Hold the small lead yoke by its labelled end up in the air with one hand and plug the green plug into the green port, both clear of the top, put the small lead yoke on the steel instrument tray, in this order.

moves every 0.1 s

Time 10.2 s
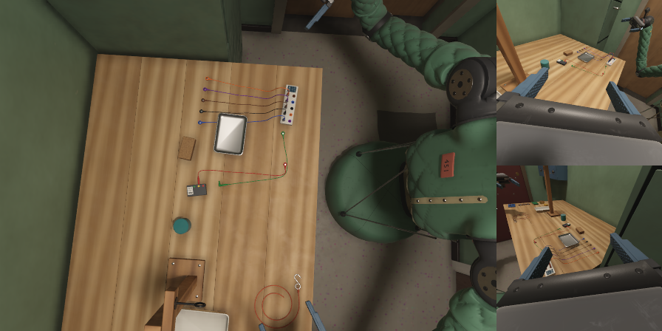C582 R528696376435519426425470559110e628793423 L521697190460526588591505540110e621772100

R501499500 L501499500
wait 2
Re501499498 Le500500502
hold
Re503498496 Le503498502
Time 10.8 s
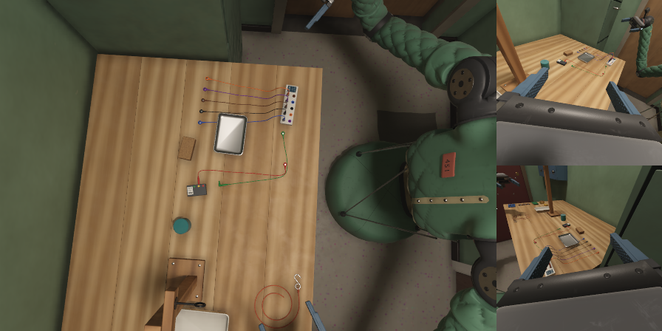C582 R528696376435519426425470559110e629793423 L521697190460526588591505540110e621772100

Re504498495 Le504498503
Re504497494 Le504497503
Re505498494 L501500500e504498503
Re505497494 Le505497504
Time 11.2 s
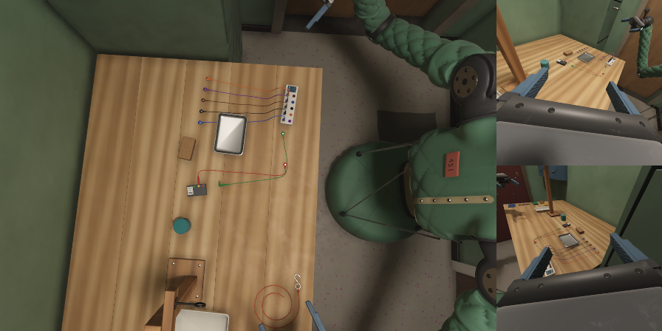C582 R528696376435519426425470559110e631792420 L521697190460526588591505540110e623771101

R501499500e506496493 Le506496504
Re507495492 Le507494504
Re508495491 Le507494504
Re508494490 Le508494505
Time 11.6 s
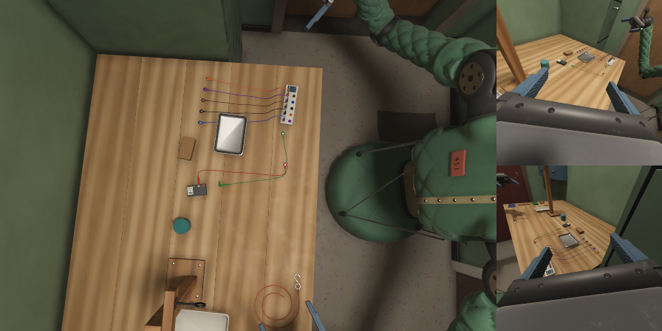C582 R528696376435518426425470559110e634790417 L521697190460526588591505540110e627768102

Re509493490 Le508493506
Re510492489 L501500500e509492506
R501500500e510492489 Le509492506
Re510491489 Le509491506
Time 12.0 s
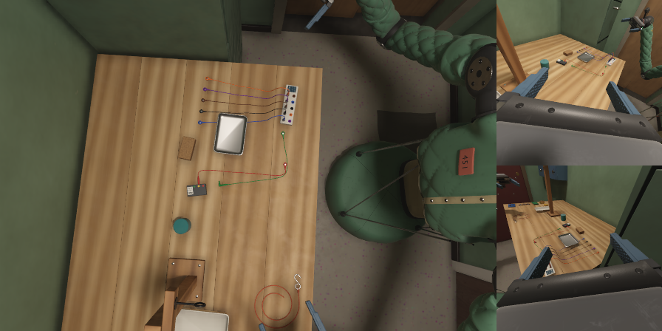C582 R528696376435518426425470559110e638786412 L521697190460526588591505540110e631765105

Re511490488 Le509490506
Re511489488 Le510489507
Re511489488 Le510490507
Re511489488 Le510489507
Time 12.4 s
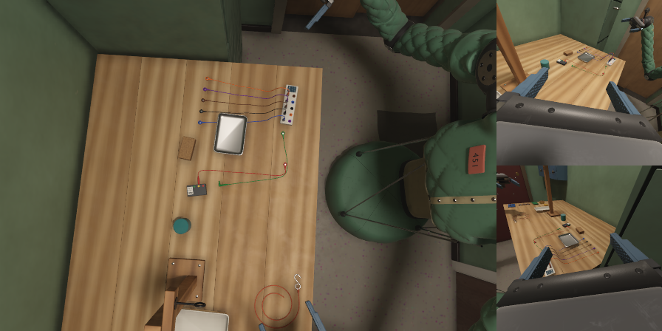C582 R528696376435518426425470559110e644782406 L521697190460526588591505540110e636760107

Re510488488 Le509489507
Re510488488 Le509488507
Re510487489 Le509488507
Re510487489 Le509488507
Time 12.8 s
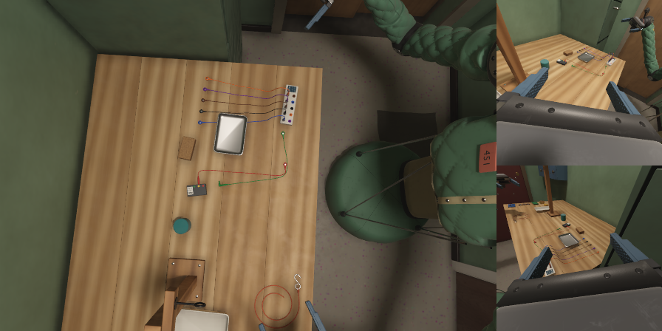C582 R528696376435518426425470559110e649777401 L521697190460526588591505540110e641755110

Re510486489 Le509487507
Re510486489 Le509487507
Re509486489 Le508487507
Re509486490 Le508488507
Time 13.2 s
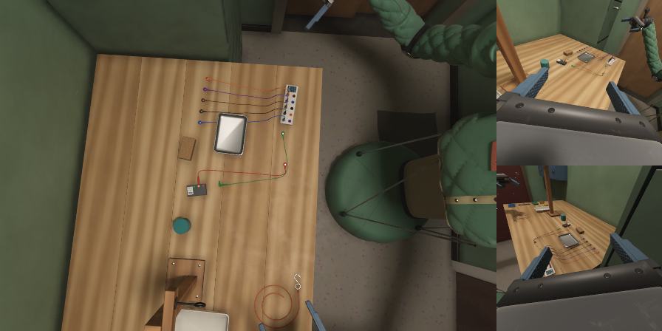C582 R528696376435518426425470559110e654771396 L521697190460526588591505540110e646750113

Re509485490 Le507487507
R501499500e508485489 Le507487507
Re508485489 Le507486507
Re508484490 L501498500e507486507
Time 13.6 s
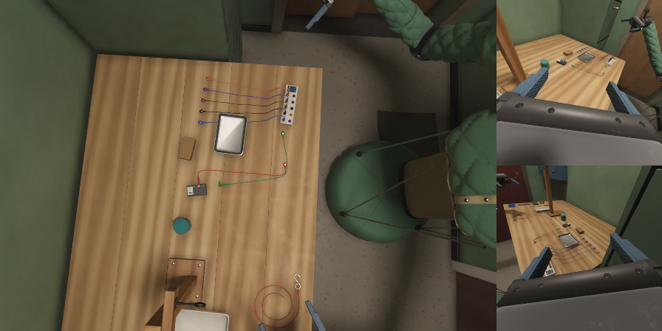C582 R528696376435518426425470559110e658765391 L521697190460526588591505540110e650744116

Re508483490 Le507486507
Re508483490 Le507486507
Re507483490 Le507485507
Re507483490 Le507485507
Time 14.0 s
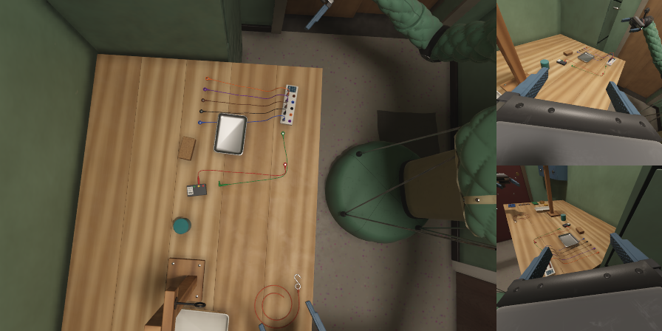C582 R528696376435518426425470559110e662757386 L521697190460526588591505540110e654738119

Re507483491 Le506485507
Re506483491 Le505486507
Re505485492 Le505487506
R501498500e504487494 Le503489505
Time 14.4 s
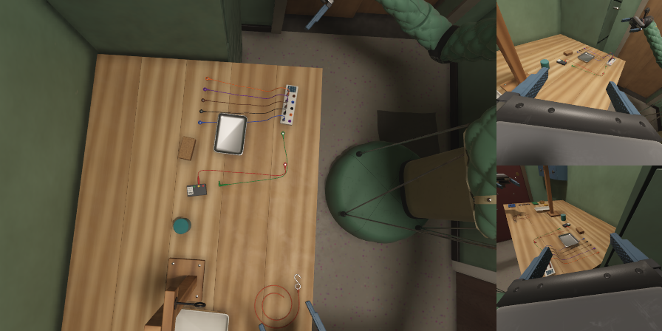C582 R528696376435518426425470559110e666750382 L521697190460526588591505540110e658732122

Re503488495 L501498500e502490505
Re502489495 Le502491504
Re502491496 Le501492503
Re501492497 Le501493503
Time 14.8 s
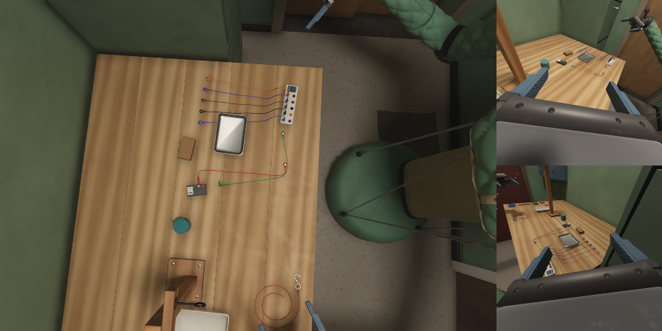C582 R528696376435519426425470559110e668746379 L521697190460526588591505540110e660727124

Re500492497 Le500494503
hold
Re499495499 Le499496502
L501497500
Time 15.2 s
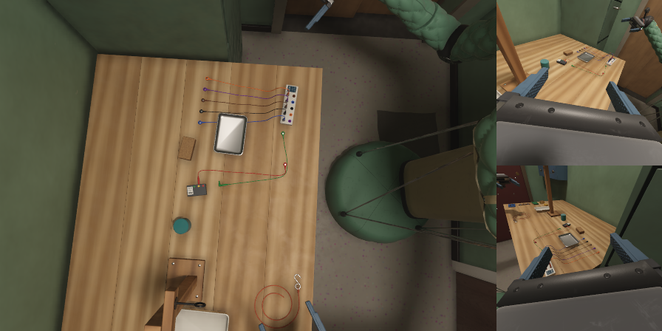C582 R528696376435519426425470559110e669743378 L521697190460526588591505540110e661726125

hold
hold
L501498501
hold
hold
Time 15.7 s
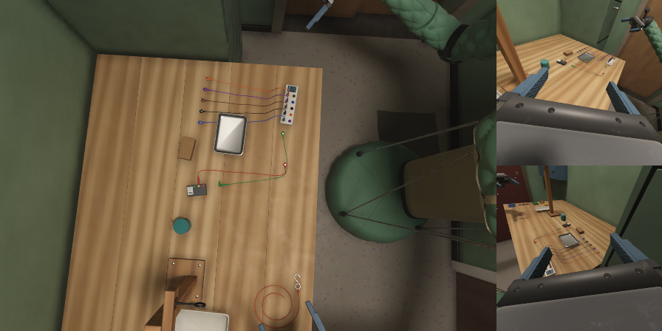C582 R528696376435519426425470559110e669743378 L521697190460526588591505540110e661725125

R496500492505499502460 L497501510498497497460
R489502483510498503460 L491505521496494493460
R484504476513497503460 L487509529495491490460
R482506472516496504460e483495508 L485511534494489489460e478498502
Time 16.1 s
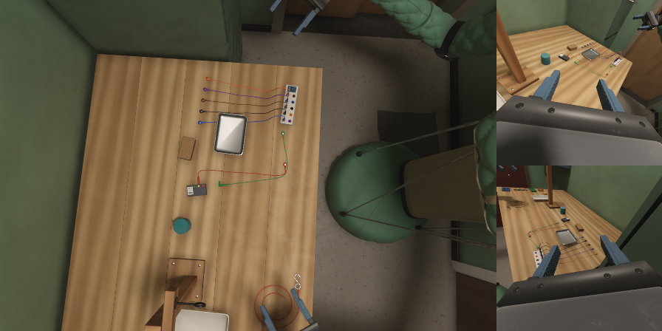C582 R522698368437527428424458550065e666742381 L517701199455536582587498549060e657724123

R481506470517496504476 L484511537493488488460e473502508
R481505469517495504500 L483511538493487488471e468508515
R482506469517494504500 L484511538494486488500e466513522
R481506469518494504500 L483511538494486488500e464516530
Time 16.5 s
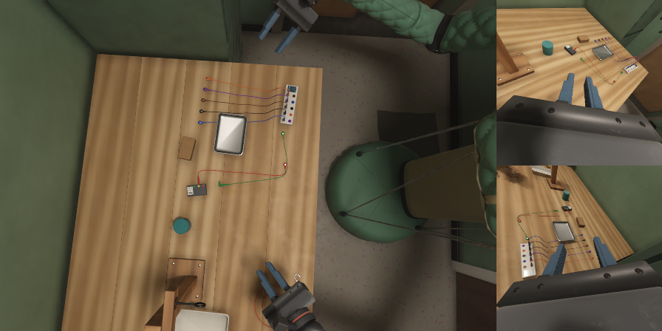C582 R513701354440542432424443531052e657740385 L509706216448552568574488566020e644727130

R481506469517493504500 L483511537494486489500e463517536
R481505469516493504500 L484511538494485490500e464518541
R481505469516492503500 L484511538494485490500e463518546
R481505468517491503500 L484511538494484491500
